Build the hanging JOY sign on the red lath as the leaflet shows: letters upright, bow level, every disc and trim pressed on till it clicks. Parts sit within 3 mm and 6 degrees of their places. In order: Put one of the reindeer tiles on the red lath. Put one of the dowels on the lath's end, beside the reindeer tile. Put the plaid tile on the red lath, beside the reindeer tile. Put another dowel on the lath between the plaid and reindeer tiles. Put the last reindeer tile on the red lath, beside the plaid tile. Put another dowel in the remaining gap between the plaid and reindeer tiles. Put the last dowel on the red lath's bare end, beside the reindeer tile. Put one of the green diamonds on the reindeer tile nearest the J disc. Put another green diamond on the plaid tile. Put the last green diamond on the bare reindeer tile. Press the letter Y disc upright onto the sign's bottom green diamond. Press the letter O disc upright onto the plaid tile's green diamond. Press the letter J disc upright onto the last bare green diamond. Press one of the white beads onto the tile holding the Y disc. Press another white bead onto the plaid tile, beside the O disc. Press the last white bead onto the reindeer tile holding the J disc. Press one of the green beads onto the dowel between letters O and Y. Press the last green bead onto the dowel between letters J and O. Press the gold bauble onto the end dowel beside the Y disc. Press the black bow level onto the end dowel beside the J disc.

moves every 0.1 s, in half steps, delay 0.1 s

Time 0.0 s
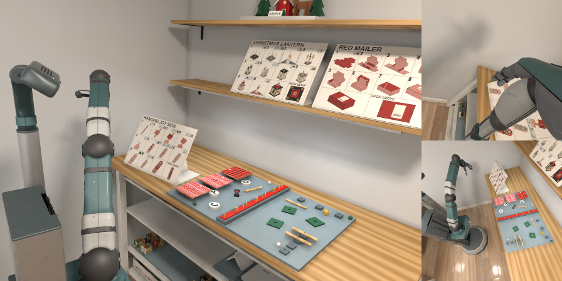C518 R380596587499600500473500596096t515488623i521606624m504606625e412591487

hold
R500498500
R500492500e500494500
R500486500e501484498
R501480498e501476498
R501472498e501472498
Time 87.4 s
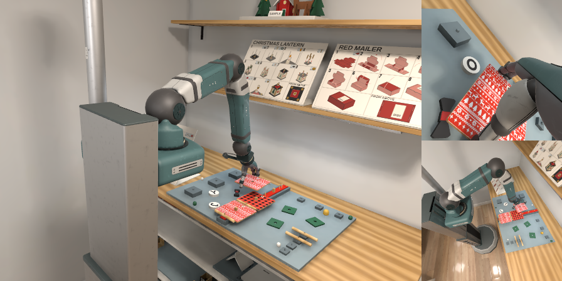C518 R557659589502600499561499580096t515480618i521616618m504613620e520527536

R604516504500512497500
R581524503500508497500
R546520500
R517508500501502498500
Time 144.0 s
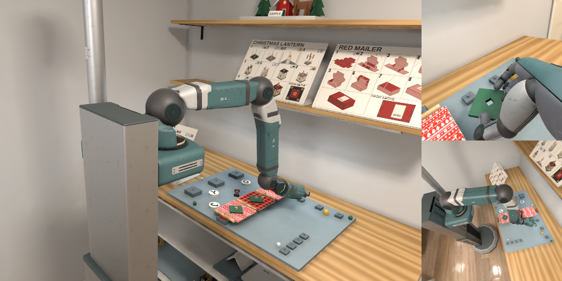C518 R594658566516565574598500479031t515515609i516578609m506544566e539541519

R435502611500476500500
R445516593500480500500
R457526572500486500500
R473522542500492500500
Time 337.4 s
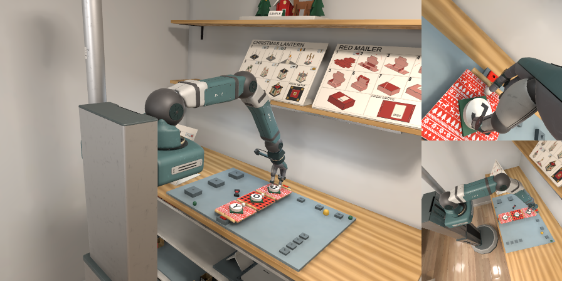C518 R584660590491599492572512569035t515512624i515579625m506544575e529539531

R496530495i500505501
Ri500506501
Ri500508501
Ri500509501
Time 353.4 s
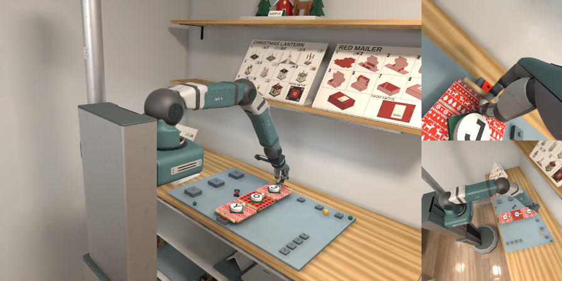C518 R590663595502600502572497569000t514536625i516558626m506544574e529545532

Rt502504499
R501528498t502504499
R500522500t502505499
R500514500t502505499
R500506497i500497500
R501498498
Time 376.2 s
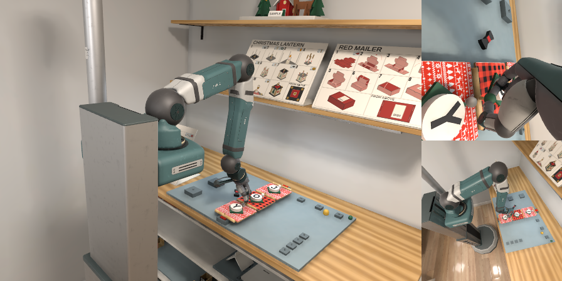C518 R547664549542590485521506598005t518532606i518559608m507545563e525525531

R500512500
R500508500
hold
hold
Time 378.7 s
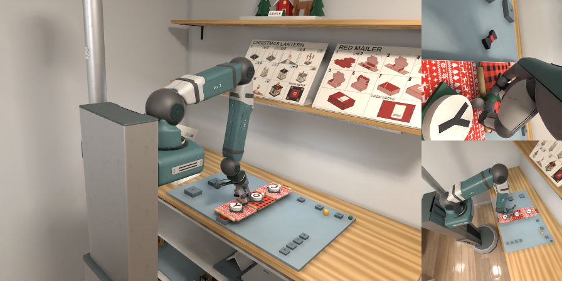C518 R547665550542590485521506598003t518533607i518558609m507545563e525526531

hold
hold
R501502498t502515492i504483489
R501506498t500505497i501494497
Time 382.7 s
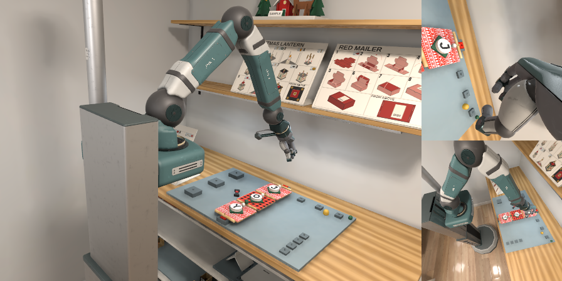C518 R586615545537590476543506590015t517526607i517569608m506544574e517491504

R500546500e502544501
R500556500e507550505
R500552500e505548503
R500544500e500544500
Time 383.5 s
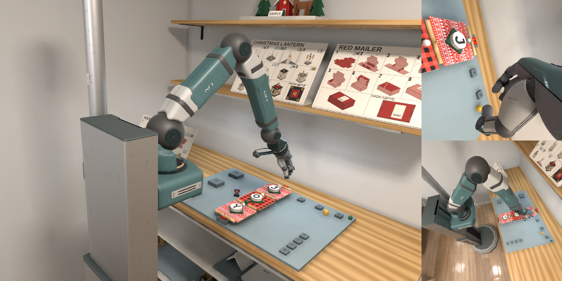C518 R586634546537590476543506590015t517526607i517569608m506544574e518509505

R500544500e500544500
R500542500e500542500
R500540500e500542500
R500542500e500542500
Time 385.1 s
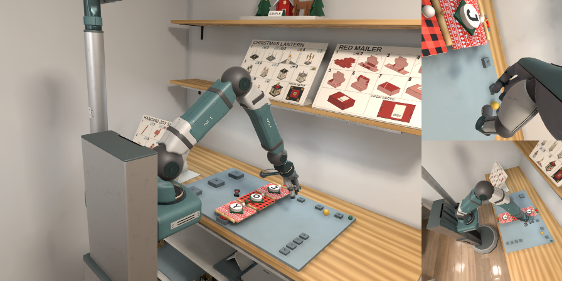C518 R602653544535590474548506587015t517526607i517569608m506544574e522535503

R622500485500512497500
R624502487501512498500
R624508487501510498500
R624510487501510498500
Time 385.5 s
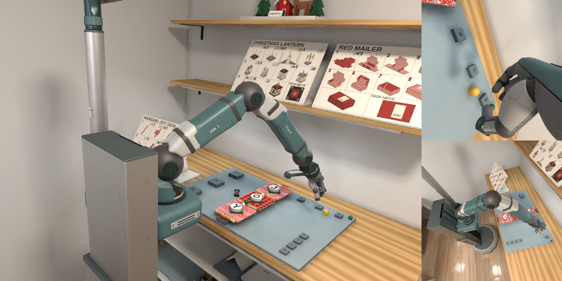C518 R627653541533590471556506583015t517526607i517569608m506544574e534548502

R622516485500508497500
R620520486500508497500
R606534488501506498500
R591544493501506498500
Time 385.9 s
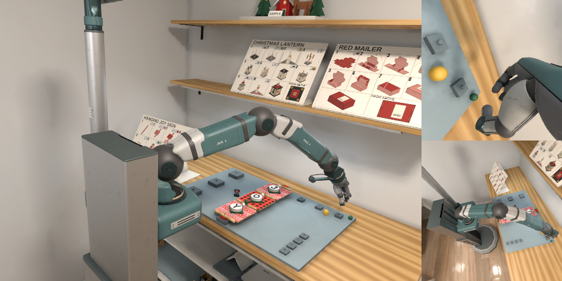C518 R651658539531590469560507579015t517526607i517569608m506544574e545570502

R562540495
R529522496
hold
hold
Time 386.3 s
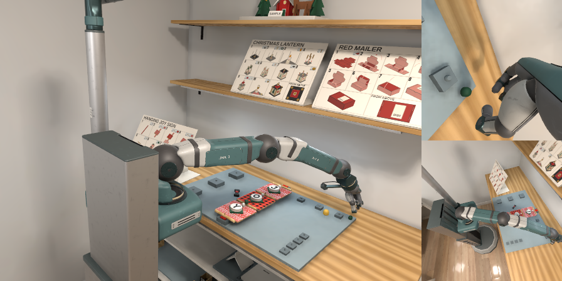C518 R659663538531590468562506578015t517526607i517569608m506544574e548587501

R502500501501500498500
R497514505
R485534514500498500500
R481544516500496500500
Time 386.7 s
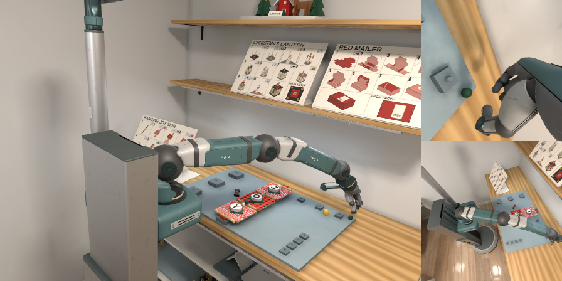C518 R658666539531590469561506579015t517526607i517569608m506544574e548587502

R490538510
R496532502
R498528499
R500520500
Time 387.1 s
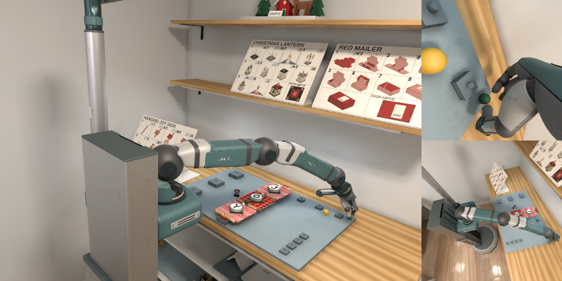C518 R656673540532590469561506579015t517526607i517569608m506544574e548591502

hold
hold
hold
Rt500505500i501490501
hold
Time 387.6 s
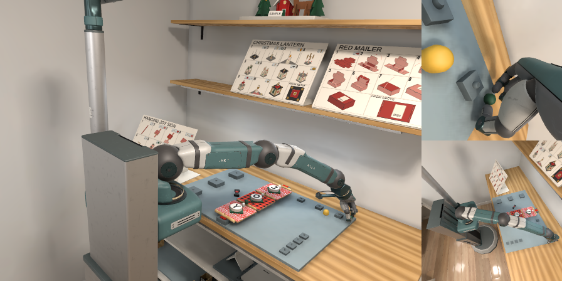C518 R656674540532590469561506579015t517526607i517568608m506544574e548592502

Ri501495500
Ri500496499
hold
Rt500498499i500497499
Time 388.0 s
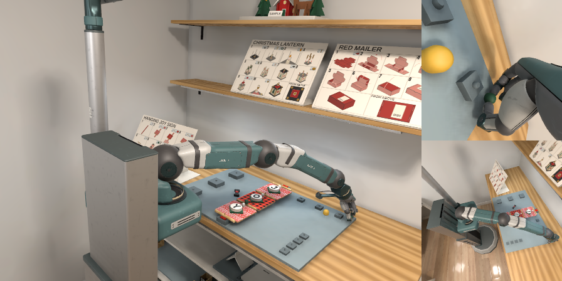C518 R656674540532590469561506579006t517531607i518560608m506544574e548592502

Rt501500498i501496498m500500497
Rt501502498
Rt501504499i501496499m500500497
Rm500500497
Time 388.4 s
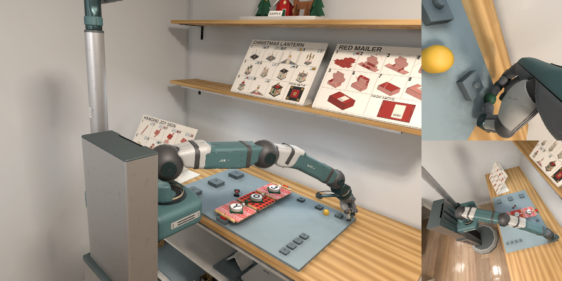C518 R656674540532590469561506579005t518531605i519558607m506544572e548592502

Rt500503499i501495498m500500497
Rm500500497
Rt499502499m500500497
hold
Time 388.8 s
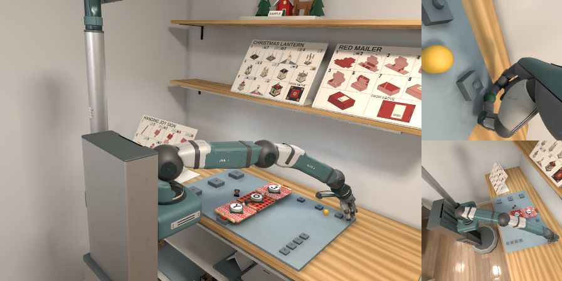C518 R656674540532590469561506579004t518532606i519559608m506544568e548592502

Rm500500497
hold
Rm500500497
R500498500
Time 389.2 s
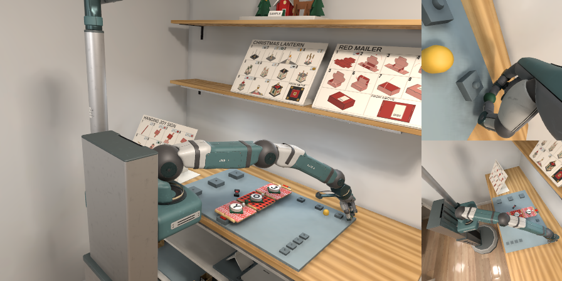C518 R656674540532590469561506579004t518532606i519559608m506544565e548592502

R500490500
R500480500m500501499
R500470500
R483462507500498500500
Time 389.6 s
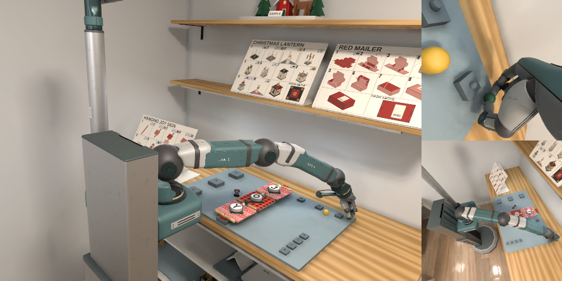C518 R656671540532590469561506579004t518532606i519559608m506544563e548589502

R448450522500494500500
R414450533500490500500
R394462540500488500500
R390476543499488502500
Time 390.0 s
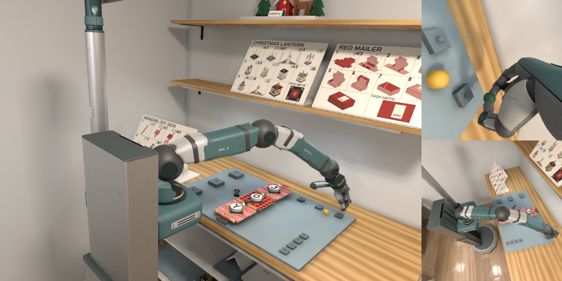C518 R644662545534589471557505582005t518532606i519559608m506545563e541565505

R389484544500486503500
R387490546500486503500
R385492546499486502500
R386494547499484502500
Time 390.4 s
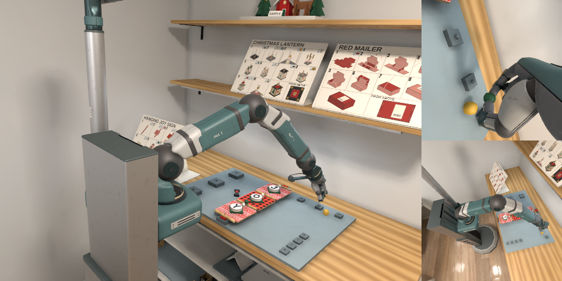C518 R622659554537589474549505587005t518532606i519559608m506545563e532550509

R386496547499484502500
R386498547499482502500
R386500547499482502500
R385502549499482502500
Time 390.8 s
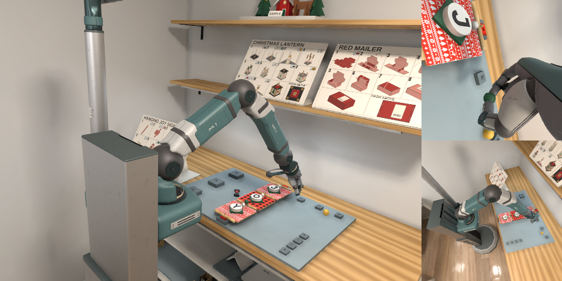C518 R598658563540589479537506593005t518532606i519559608m506545563e522541513

R386504547502480501500
R397512543500482500500
R417524535499484502500
R446526525499490502500
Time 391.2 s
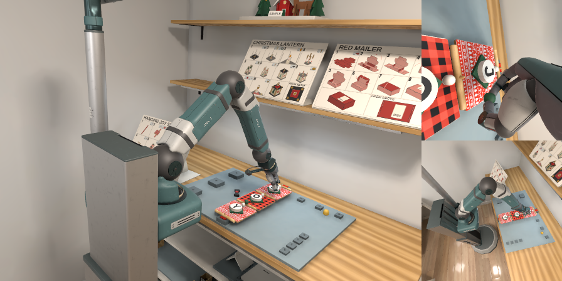C518 R577659572542589484525506597005t518532606i519559608m506545563e514537517

R474516513
hold
hold
hold
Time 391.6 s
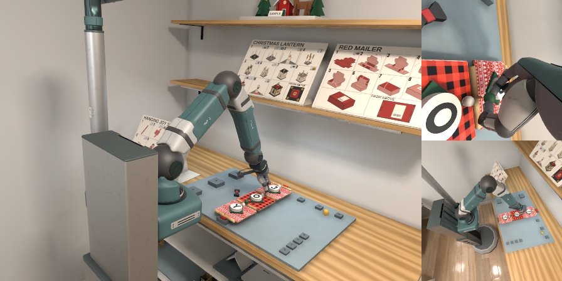C518 R572662574542590485522506597005t518532606i519559608m506545563e513538519

R497500500500500500500
R496502499
hold
hold
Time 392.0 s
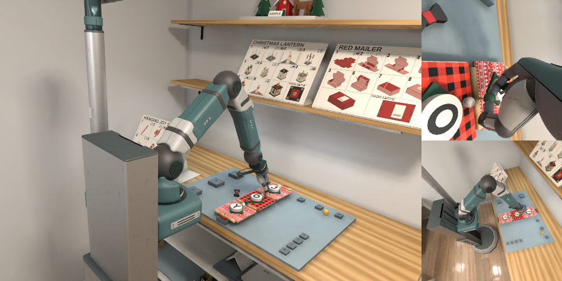C518 R571663574542590485521506598005t518532606i519559608m506545563e513538519

R500506500
R500510500
R500512500
R500512500
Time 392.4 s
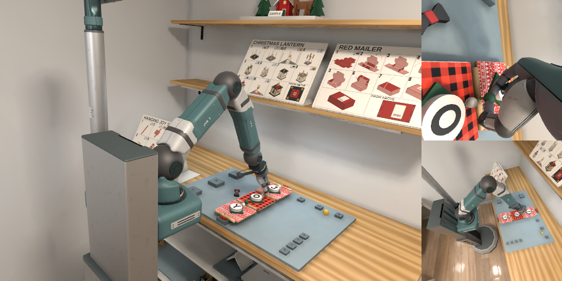C518 R571664574542590485521506598005t518532606i519559608m506545563e514539520

R500508500
R500504500
hold
hold
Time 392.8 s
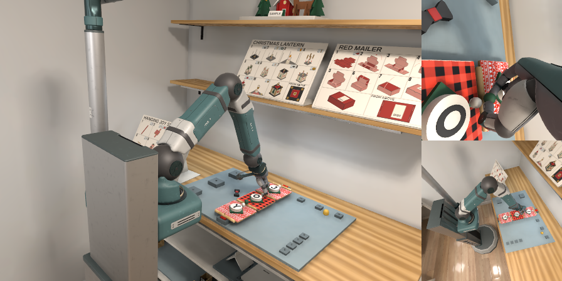C518 R571665574542590485521506598005t518532606i519559608m506545563e514540520

Rt501504498i501492496m500500501
Rt501510494i502487492m500500502
Rt502517490i503481487
Rt502518489i504480486
Rt502519489i504478486m500500499
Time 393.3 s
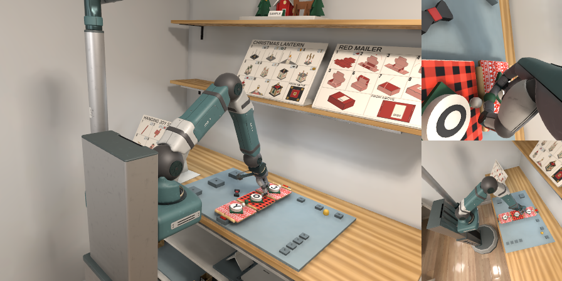C518 R571665574542590485521506598004t518533606i519558608m506545564e514540520

R500506500
R500512500
R500516500
R500520500
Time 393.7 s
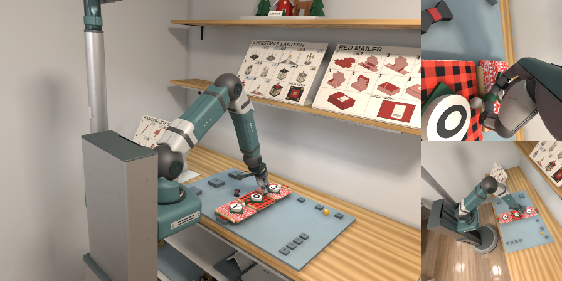C518 R571666574542590486521505598003t517533606i519558609m506545563e515540521

R500520500
hold
hold
R501512498
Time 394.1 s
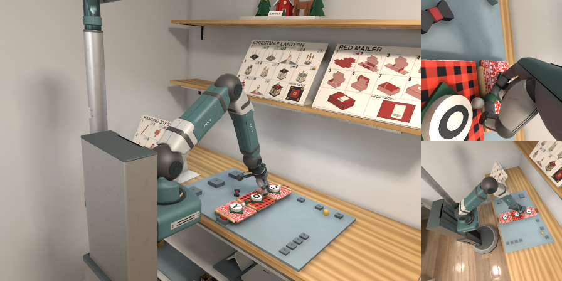C518 R571666574542590486522505598003t517533606i519558609m506545563e515541521

R501504498
R501498498
R501492498
hold
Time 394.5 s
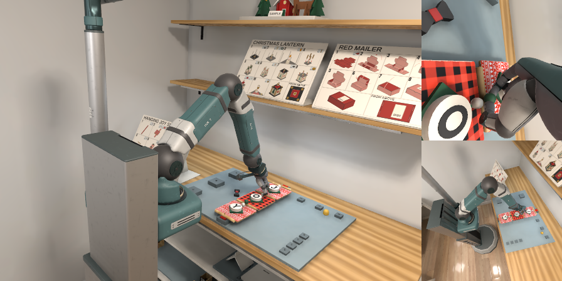C518 R571666574542590486521506598003t517533607i519558609m506545563e514540520

hold
hold
hold
Rt501511494i502488493
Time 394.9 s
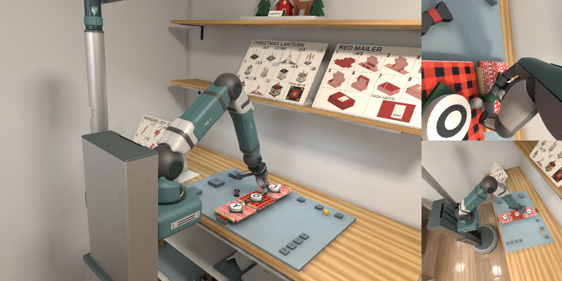C518 R571665574542590486521506598003t517533607i519558609m506545563e514540520

R500500500t499500500i500499500
Rt500498500i500502500
R500500500t500495500i499504499
Rt500494501i499507498m500499503
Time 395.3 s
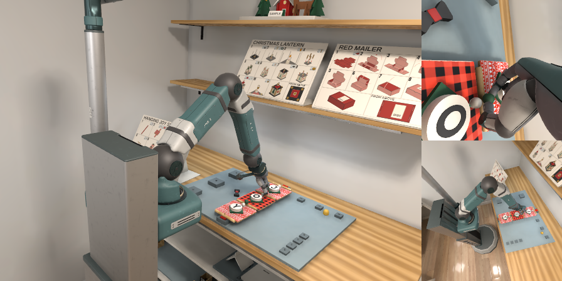C518 R571665574542590486521506598007t517530607i519560610m506545563e514540520

Rt500496499m500499506
Rt500501499i499502499m500499507
Rm500500506
R500498500m500500505
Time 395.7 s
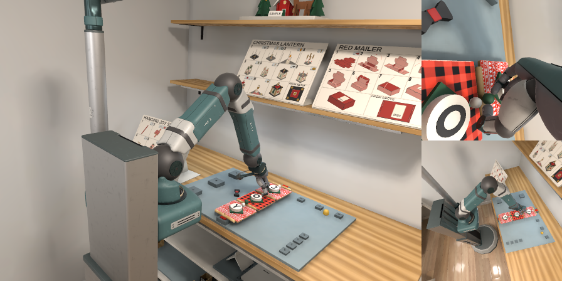C518 R571665574542590485521506598011t517528606i518565608m506543571e514540520

R500480500
R500462500m500500502
R498468499
hold
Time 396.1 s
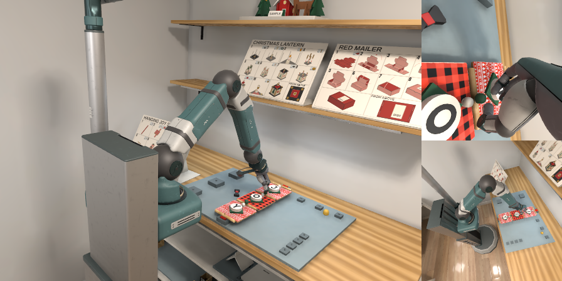C518 R571660574542590486521506598010t517529606i517565608m506543574e512536518

hold
hold
hold
hold
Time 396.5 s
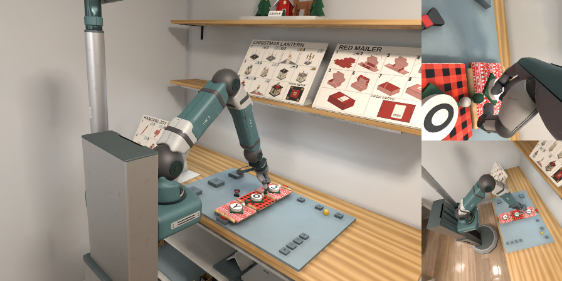C518 R571660574542590485521506598010t517529606i517565608m506543574e512536518

R500498500
R500488500e500488500
R500476500e500476500
R500462500e500464500
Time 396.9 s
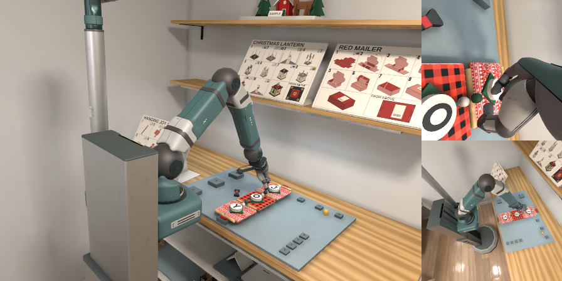C518 R571657574542590485521506598010t517529606i517565608m506543574e512534518

R500454500e498456499
R500444500e496448495
R500448500e497452498
R500456500e500456500
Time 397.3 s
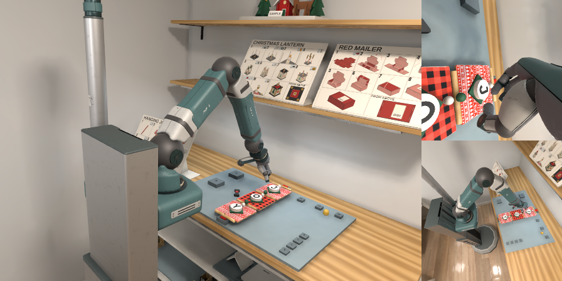C518 R571647574542590486521506598010t517529606i517565608m506543574e511524517

R500460500e502458501
R500458500e500456500
R501456498e500456500
R501456498e500456500
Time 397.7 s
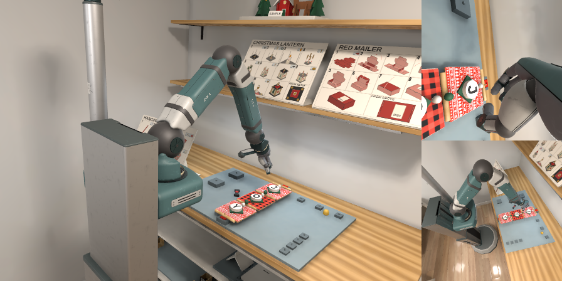C518 R571638574542590485521506598010t517529606i517565608m506543574e511515517

R500456500e500456500
R500458500e500456500
R500458500e502458501
R500456500e500456500
